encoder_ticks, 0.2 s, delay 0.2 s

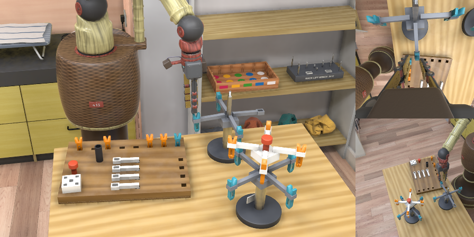R joints -35 25 23 79 3 52 -65, 566 382 214, 0 4 -100, 99 14 0, 29. Torso joints 276. Camera 1973 252 1059, -84 5 -54, 6 100 0
1655,2332,2311,2942,2078,2638,1308,29,276

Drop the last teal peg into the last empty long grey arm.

1685,2288,2355,3016,2090,2560,1335,29,276
